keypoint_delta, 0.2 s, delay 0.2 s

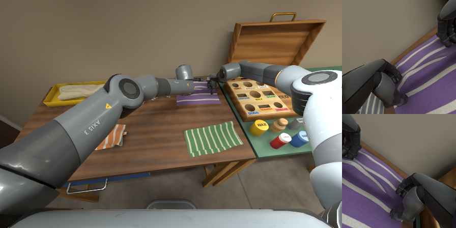R 251 550 631, 1 100 0, -2 0 100, 41, tips 16 15 123, 26 73 124, 6 72 124, -15 72 121. L 67 550 619, 1 100 1, 11 1 -99, 40, tips 17 -17 124, 26 -73 125, 6 -72 125, -15 -72 121. Base. Head 0 52. Camera 1416, 0 79 62, 100 0 0

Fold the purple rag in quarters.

R501504506500500513500500487t500507500i500493500m500492500r500492500 L500504505498500514501501482t500492500i499511499m500508500r500508500 B500500500 E501500
